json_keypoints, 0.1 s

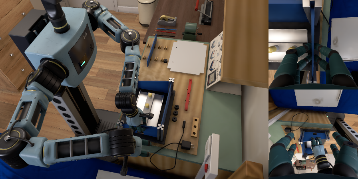R 441 -347 1053, -3 32 -95, -100 -9 0, 100, tips 18 -58 131, 19 58 131, -19 58 131, -19 -58 131. L 418 -189 902, 20 2 -98, 0 -100 -2, 0, tips 19 6 130, 19 -8 131, -19 -8 130, -19 6 130. Base. Camera 588 -615 1793, -23 56 -79, 96 27 -9
{"right": {"points": [445.1, -385.9, 1166.7, 500.9, -342.0, 1053.0, 381.9, -352.9, 1053.2], "thumb": [18.4, -57.8, 131.0], "index": [18.6, 57.9, 130.9], "middle": [-18.6, 57.7, 131.1], "ring": [-18.6, -57.7, 131.2]}, "left": {"points": [393.3, -192.1, 1019.3, 417.8, -199.2, 901.6, 417.8, -179.2, 902.1], "thumb": [18.5, 6.0, 130.4], "index": [18.6, -8.2, 130.9], "middle": [-18.6, -8.2, 130.2], "ring": [-18.6, 5.9, 130.3]}, "base": [0.0, 0.0, 0.000]}

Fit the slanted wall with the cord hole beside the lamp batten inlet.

{"right": {"points": [444.7, -385.9, 1161.8, 500.4, -342.1, 1048.1, 381.6, -352.9, 1048.2], "thumb": [18.9, -58.0, 130.6], "index": [18.6, 57.9, 130.7], "middle": [-18.6, 57.9, 131.0], "ring": [-18.6, -57.9, 131.1]}, "left": {"points": [392.8, -192.3, 1014.6, 417.3, -199.3, 896.9, 417.3, -179.3, 897.4], "thumb": [18.5, -18.1, 116.2], "index": [18.6, 30.7, 100.4], "middle": [-18.6, 28.7, 99.3], "ring": [-18.6, -30.0, 101.3]}, "base": [0.0, 0.1, 0.000]}
